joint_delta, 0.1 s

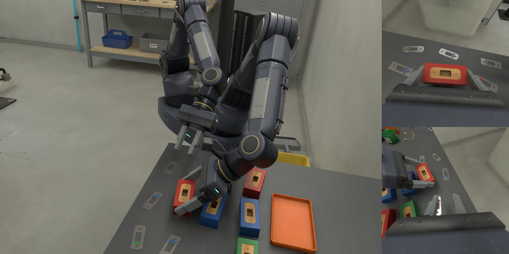R joints -74 59 -8 82 120 -38 89, 387 311 84, 67 28 -69, 38 -93 0, 34. L joints 40 25 -7 92 44 58 62, 474 425 40, 52 -51 -68, -69 -72 1, 100. Torso joints 442. Camera 857 903 578, -55 -67 -49, -79 61 5

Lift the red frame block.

R480544498465515495513500 L499500500500501498500493
